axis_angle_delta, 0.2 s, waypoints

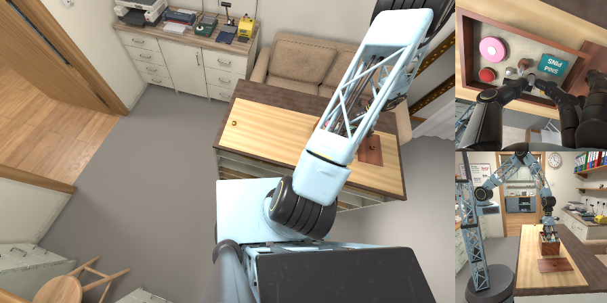R 483 -490 139, 0 0 -100, -9 -100 0, 12, tips 0 -18 176, 30 111 168, 0 17 178, -30 110 168. Camera 2 200 952, 43 -2 -90, -5 -100 0

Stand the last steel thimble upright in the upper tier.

position: 0.0 0.0 -0.4; gripper: 0.0; thumb: 0.0 0.3 -0.1; index: 0.0 0.0 0.0; middle: 0.0 -0.4 -0.2; ring: 0.0 0.0 0.0
